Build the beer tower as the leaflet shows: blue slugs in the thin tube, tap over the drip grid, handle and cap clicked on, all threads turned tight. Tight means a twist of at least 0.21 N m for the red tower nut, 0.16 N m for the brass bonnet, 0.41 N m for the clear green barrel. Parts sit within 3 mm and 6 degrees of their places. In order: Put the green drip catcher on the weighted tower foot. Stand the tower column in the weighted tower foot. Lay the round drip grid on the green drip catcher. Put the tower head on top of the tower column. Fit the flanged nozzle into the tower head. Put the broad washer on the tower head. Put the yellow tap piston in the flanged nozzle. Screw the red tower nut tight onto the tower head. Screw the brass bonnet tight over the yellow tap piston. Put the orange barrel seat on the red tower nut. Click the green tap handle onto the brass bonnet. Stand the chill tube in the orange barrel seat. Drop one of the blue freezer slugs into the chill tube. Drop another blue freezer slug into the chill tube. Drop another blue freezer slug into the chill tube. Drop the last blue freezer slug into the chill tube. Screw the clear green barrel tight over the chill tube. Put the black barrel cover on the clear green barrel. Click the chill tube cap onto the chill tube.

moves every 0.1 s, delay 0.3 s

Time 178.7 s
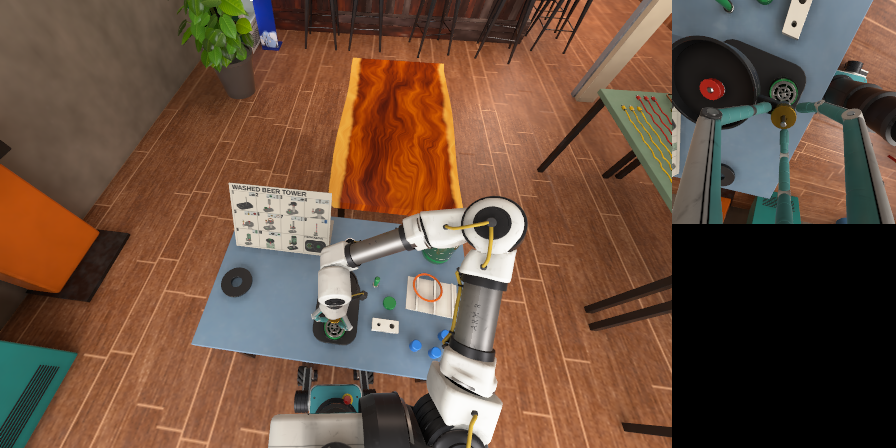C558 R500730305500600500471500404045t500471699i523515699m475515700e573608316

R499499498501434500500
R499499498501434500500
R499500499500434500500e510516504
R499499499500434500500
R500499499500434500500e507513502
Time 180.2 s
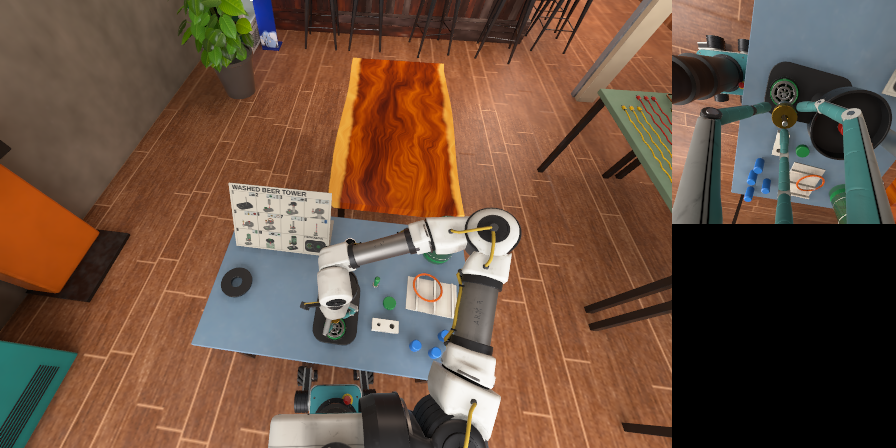C558 R500730305500600500530500595046t500471699i525515700m475515700e582627322

R499499499500434499500e505510502
R499499500500434500500
R499499499500434500500e505507500
R499499499500434500500
R499499499500442500500
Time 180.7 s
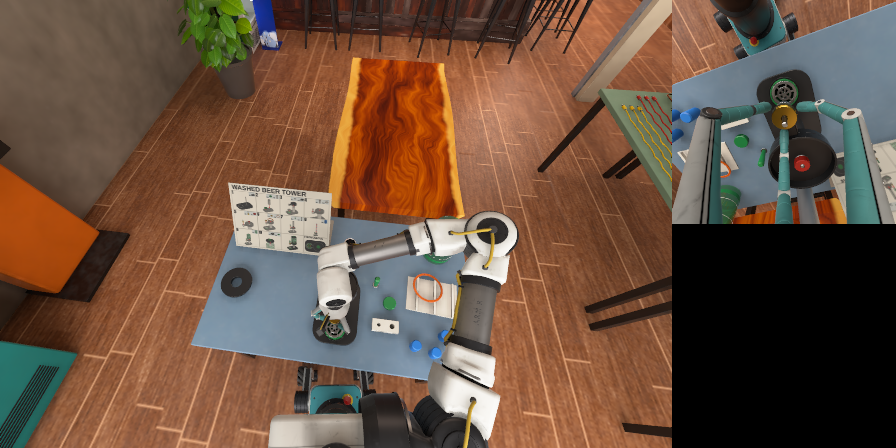C558 R500730305500600500443500582046t500471699i525515700m475515700e583631323

R499499499500463500500
hold
hold
hold
hold
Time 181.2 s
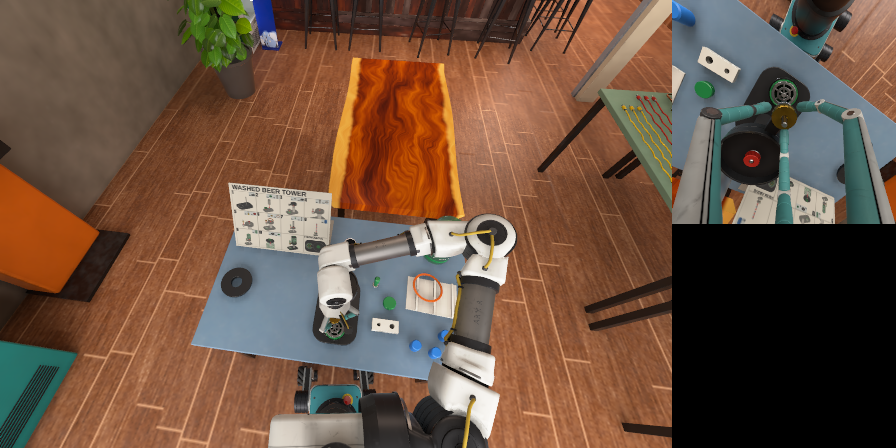C558 R500730305500600499400500505046t500471699i525515700m475515700e584635323

R498501498501501499500t500504500i496498500m504497500
R498502497500506499500t500510500i496497500m505497500
R498502497500525500500t500505500i496497500m505497500e498497500
R499500498500546500500t500500501i496497500m501499500
R499499498500560500500t500501500i499500500m501498499
R499499499500565500500t500510497i491496497m510493496e500493497
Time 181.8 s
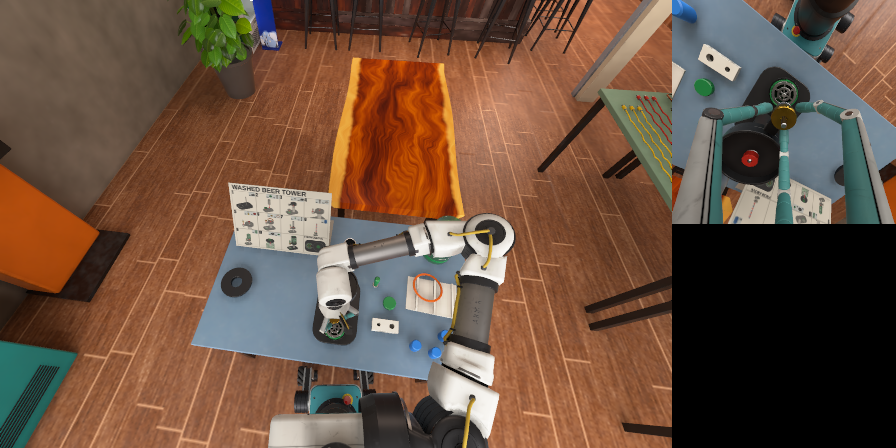C558 R500731305500600500400500505038t500475699i522513700m477513700e583635324

R499499499500567500500t500517495i482490494m520487493
R499499499500568500500t500520493i475487490m526484490
R499499499500568500500t500513496i482492494m518487494
R499499499500568500500i482493494m517486494e500490497
R500499499500567500500t500511497i481494494
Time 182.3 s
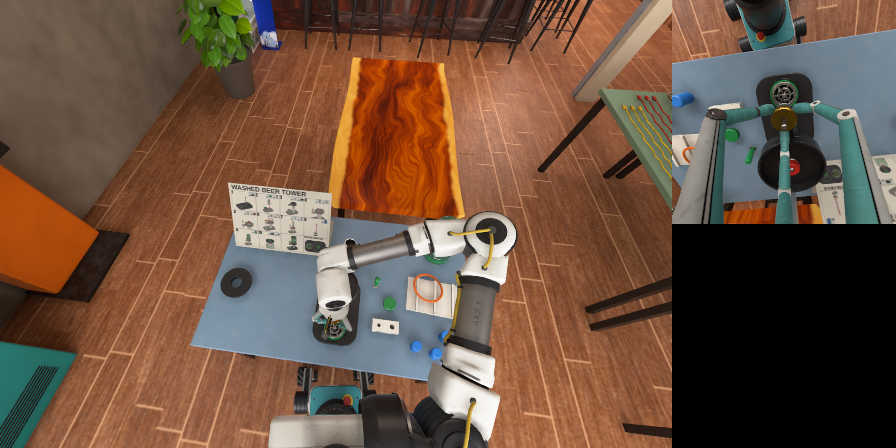C558 R500730304500600500429500571034t500478699i520510699m478514699e582631323

R500499499500567500500t500513496i478492493m519484493
R500499499500567500500t500516495i475491491m521482492
R500498498500568500500t500517495i473490490m523481491e499490497
R501498498500568500500
R501498497500568500500i473491490e497488496
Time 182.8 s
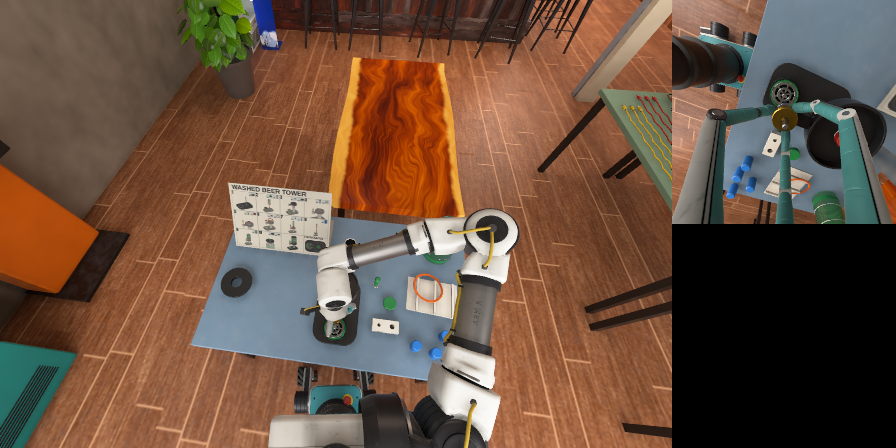C558 R500731304500600500534500594033t500479699i520510699m480515699e581627322

R501499497500567500500t500518494
R501498496499567500500e496486495
R500498496499567500500
R500498496499568500500i472493490m521481491
R499498496500568500500
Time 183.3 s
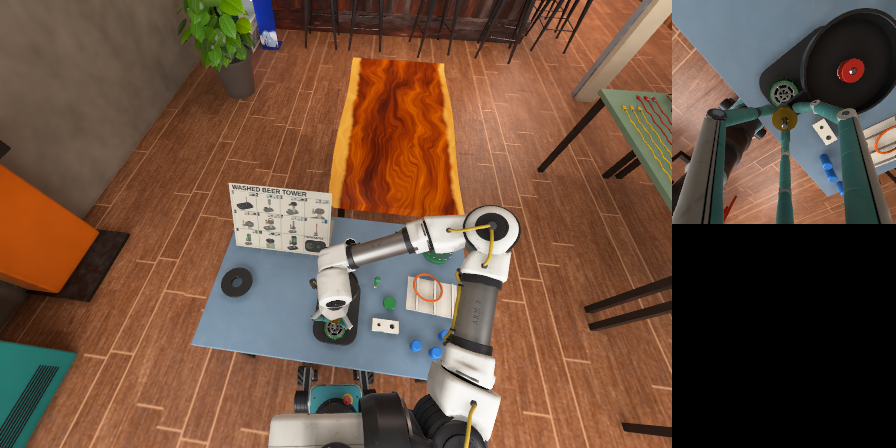C558 R500731305500600501598500519032t500479699i520509699m480514699e580623321

R499498495500568500500e494487496
R499498495499567500500e493484494
R498498495499567500500
R498498496499567500500
R497498496500568500500i473494491m523484491
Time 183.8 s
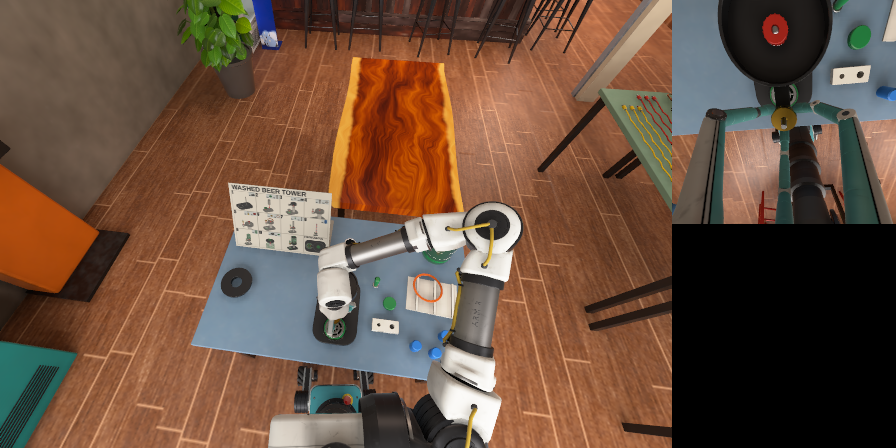C558 R500731305500600501574500433033t500478699i520509699m479513699e577617319

R497498496500568500500e491483493
R497498497500568500500e491482492
R496498497500567500500
R496498498500566501500
R497498498500558501500i475493491m525485490
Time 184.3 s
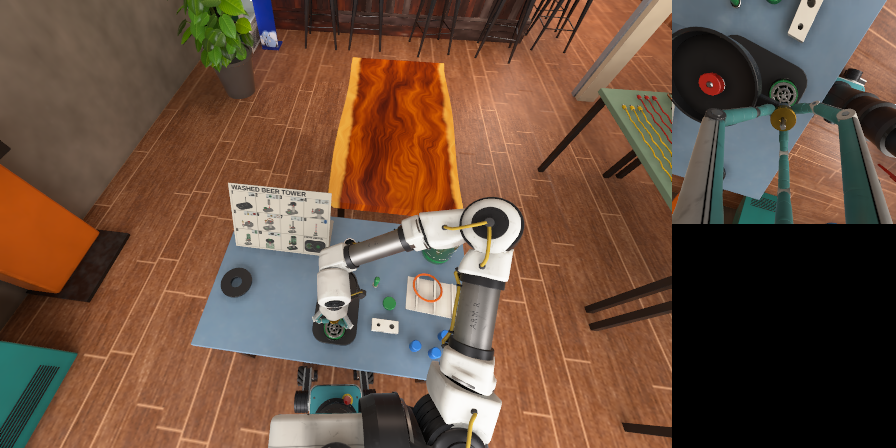C558 R500731304501600500470500405032t500478699i519509699m478512699e572610317

R497498499500550501500e493484491
R497498498499543500500e484475486
R497498499500531500500e478471482
R497497500500517500500t500518495i477492492m526486491
Rt500513497i483496495m521490494
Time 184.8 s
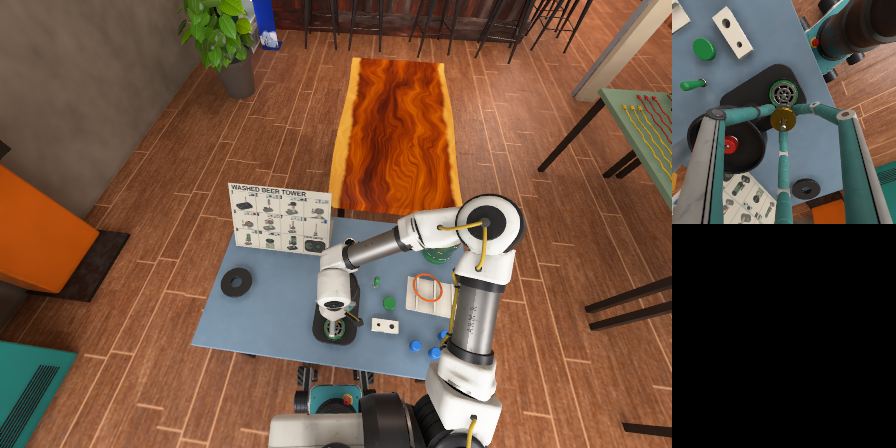C558 R500731304500600500405500467032t500478699i518510698m477512699e567602313

R498498500t500516496i481494494m523489492
Rt500518495i478492492m526486491
Rt500517495i478492492m525486491
Rt500507498i490496497m511494497
R497498500500498500500t500499500i501500500m499500500
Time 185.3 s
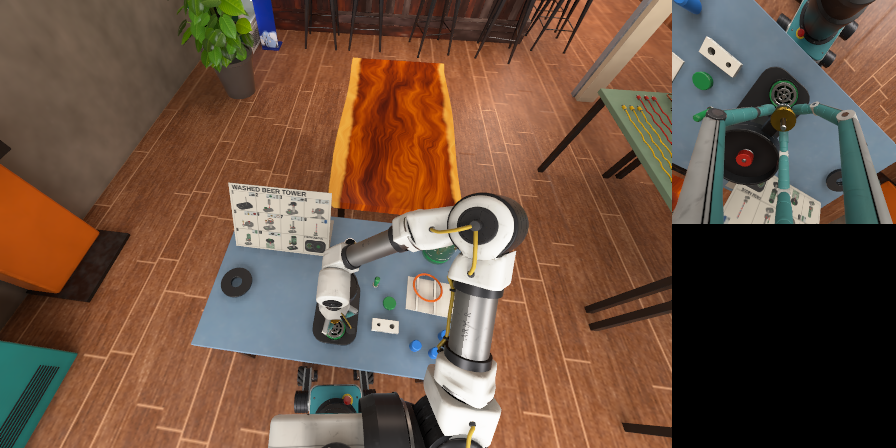C558 R500731304500600500400500495033t500478699i518511699m478513700e561594309

R497498500500493500500t500499500i501501500m499501500
R498498499500486500500t500499500i501502500m499501500
R499498499500471500500t500499500i501502500m498502500
R499499499500454500500t500498500i503502500m497502500
R499499499500441500500t500497500m498501500e518520512
R499500500501436500500t500498499
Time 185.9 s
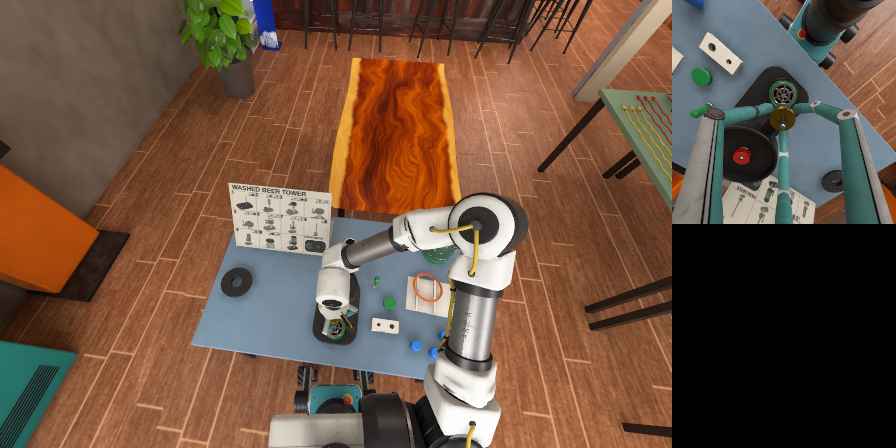C558 R500731304500600499401500488037t500475699i520511699m476514700e562595309

R499499499501434500500
R499499499500434500500t500499500i502501500m501500500
R499499499500434500500i503501500e515521509
R500500499500434500500
R499499498501434500500
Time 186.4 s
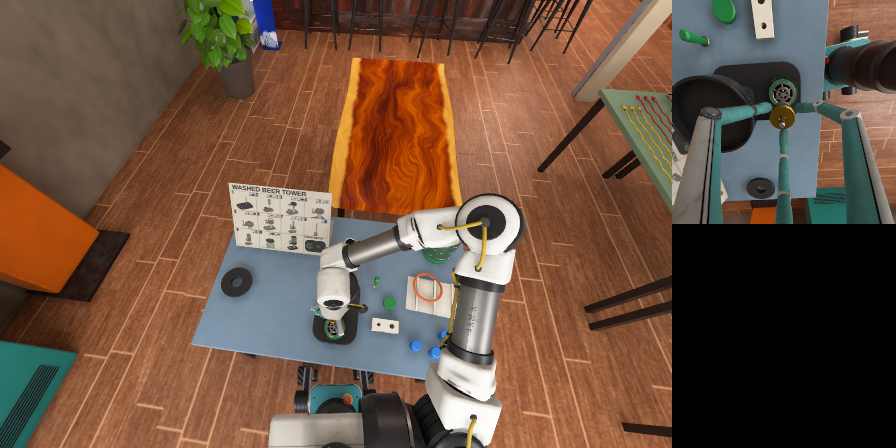C558 R500731305500600500442500418044t500472699i522513699m474515700e569603314

R499499498501434500500
R499499499501434500500e510515505
R499499499500434499500
R499499499500434499500
R499499499500434500500e510515504
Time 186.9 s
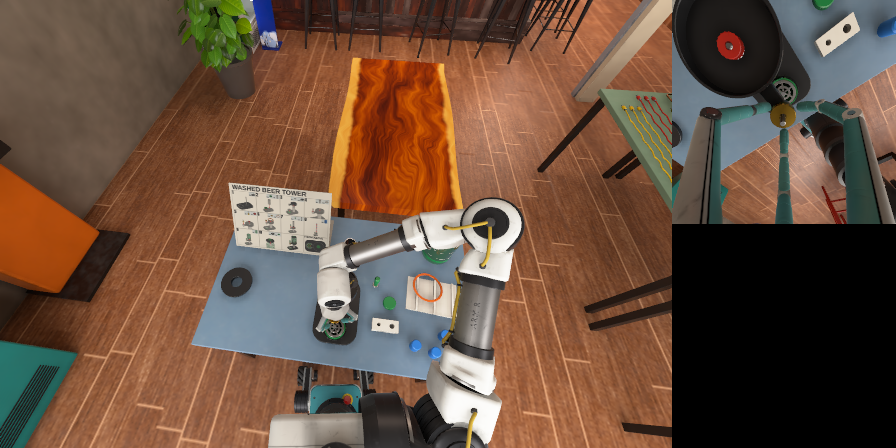C558 R500731304500600500539500408046t500471699i525514699m474515700e574612318

R500500499500434500500
R499499499500434500500
R499499499501434500500e508514503
R499499500500434500500
R499499499500434500500
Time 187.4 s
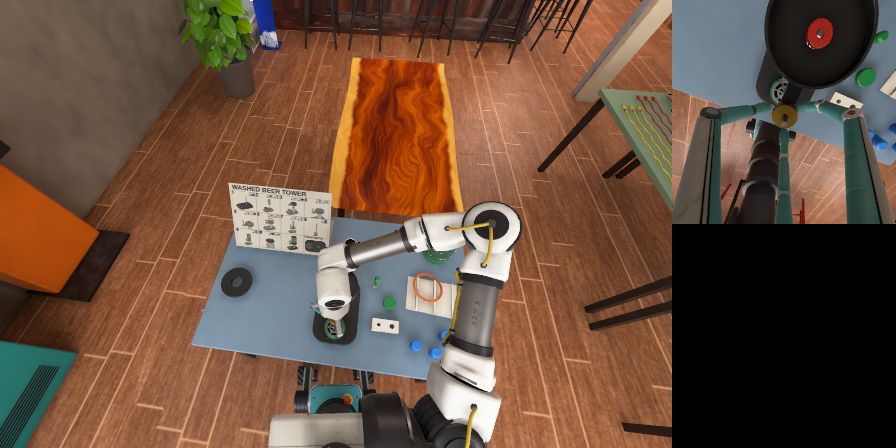C558 R500731304500600500599500484046t500471699i525514699m474515700e577618320

R499500499500434500500e507512502
R499500499500434500500
R499499499500434500500
R499499499500434500500e506510501
R499499499500434500500
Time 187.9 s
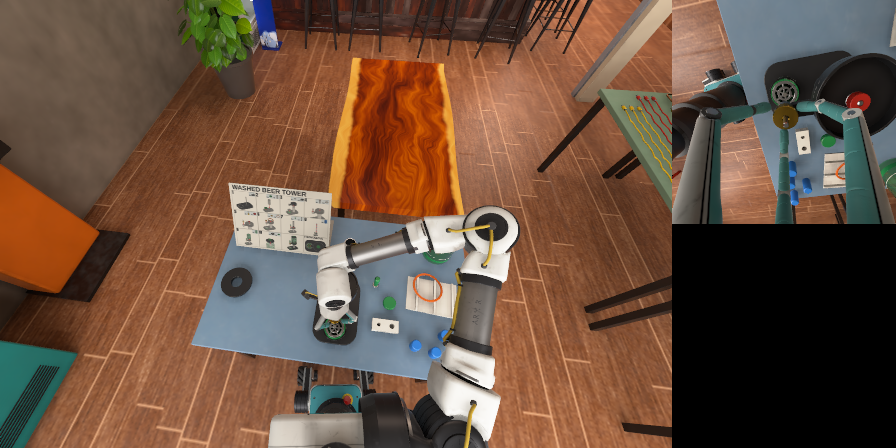C558 R500731305500600500574500568046t500471699i525514699m474515700e580625322

R499499499500434500500
R499499499500434500500e505509501
R499499499500434500500
R499499499501434500500
R499500499501434500500
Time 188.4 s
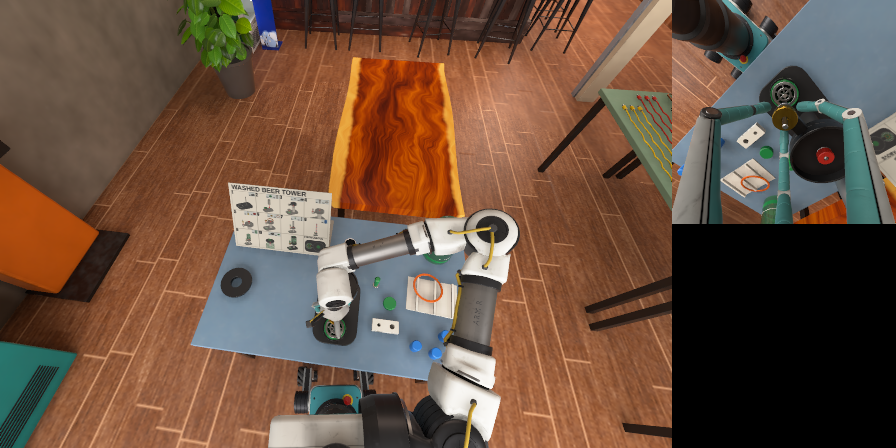C558 R500731304500600500482500598046t500471699i525514699m474515700e582628322

R499499499500435500500e504508500
R499499499500450500500
R499499499500472500500
hold
hold
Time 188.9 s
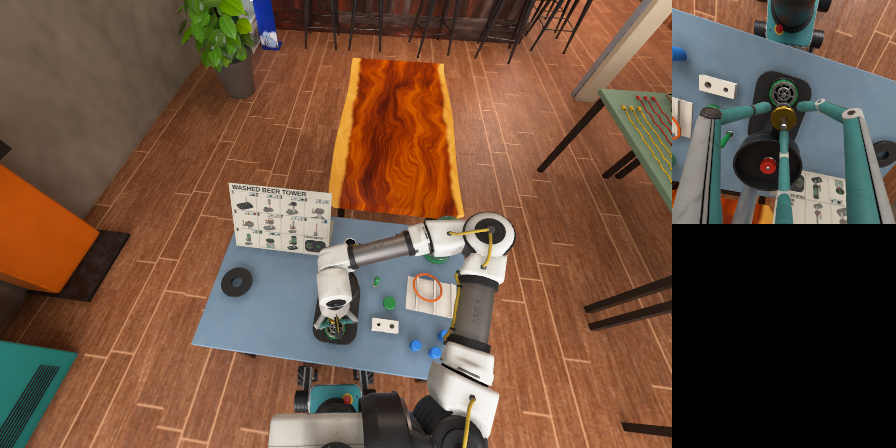C558 R500731305500600500404500528046t500471699i525514699m474515700e583633324

hold
R498500499500501499500i499500500m501499499
R499500499500506499500t500506500i495497500m505497499
R499500499500524500500t500510500i491495500m504497500
R499499499500544500500t500504500i496498500m503498500e503496498
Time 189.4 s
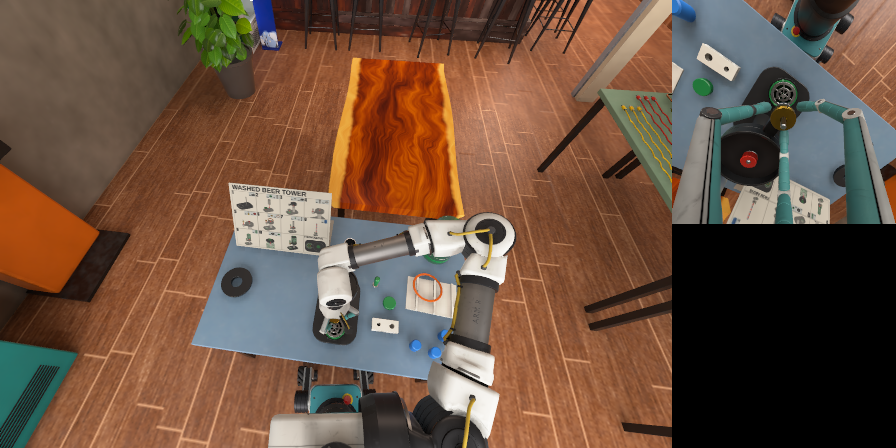C558 R500731305500600499400500503046t500471699i525514699m474515700e583634324

R499499498500558500500t500499500i496498500m499500500
R499499498500564500500t500505498i494497498m506495498
R499499499500565500500t500513496i485492495m515490495e501492497
R500499499500565500500t500520494i477487491m524485491
R500499499500565500500i475487490m524483491
